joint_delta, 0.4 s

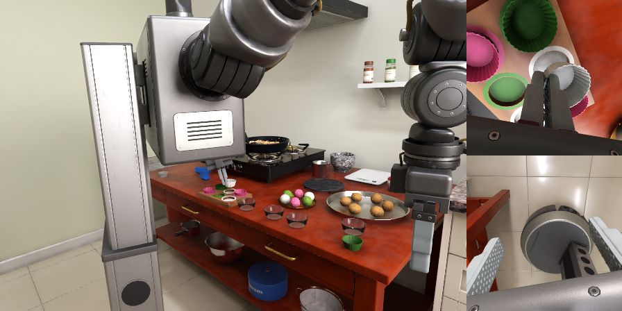R joints -18 117 -8 141 -53 -3 18, 281 -462 224, 1 1 -100, -82 -57 -1, 92. L joints 63 85 -107 132 -42 -33 14, 287 432 67, 21 -7 -97, 93 -28 22, 4. Torso joints 794. Base. Camera -104 -727 451, 34 91 -21, 93 -36 -4

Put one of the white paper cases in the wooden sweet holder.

L459477483461571492450512 B500500500
